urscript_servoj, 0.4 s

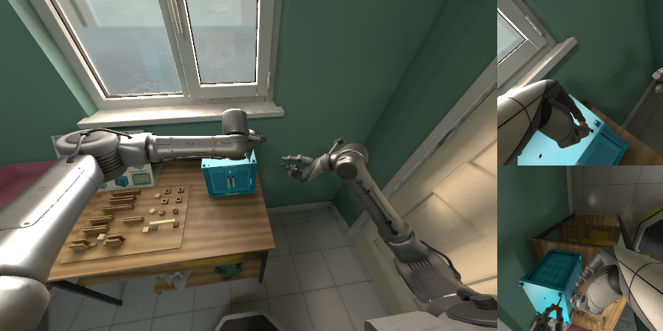R joints 16 40 -5 126 68 -77 165, 614 -215 255, 56 83 -3, -2 -3 -100, 7, tips 16 33 134, 17 68 136, 7 47 80, -11 43 71. L joints 80 30 -79 99 45 -69 74, 687 -80 255, 4 -1 -100, -93 35 -4, 0, tips 17 -39 133, 17 -60 136, 7 -49 68, -11 -46 60. Torso joints 750. Base. Head -7 42. Camera 139 -12 695, 73 -9 -68, -12 -99 0
servoj([0.2776, 0.6920, -0.0910, 2.1977, 1.1839, -1.3506, 2.8791]) # right
rq_move(237) # right
set_thumb([0.016, 0.033, 0.134]) # right
set_index([0.017, 0.068, 0.136]) # right
set_middle([0.007, 0.047, 0.080]) # right
set_ring([-0.011, 0.043, 0.071]) # right
servoj([1.4038, 0.5195, -1.3706, 1.7335, 0.7925, -1.2053, 1.2885]) # left
rq_move(255) # left
set_thumb([0.017, -0.039, 0.133]) # left
set_index([0.017, -0.060, 0.136]) # left
set_middle([0.007, -0.049, 0.068]) # left
set_ring([-0.011, -0.046, 0.060]) # left
set_torso([0.750])
set_base([0.000, 0.000, 0.0000])
set_head([-0.1180, 0.7376])

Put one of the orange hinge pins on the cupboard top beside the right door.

rq_move(236) # right
servoj([1.3822, 0.5199, -1.3767, 1.7351, 0.7625, -1.1860, 1.2912]) # left
set_thumb([0.019, -0.070, 0.118]) # left
set_index([0.024, -0.028, 0.119]) # left
set_middle([0.007, -0.048, 0.068]) # left
set_ring([-0.011, -0.045, 0.061]) # left
set_base([0.000, 0.000, -0.0001])
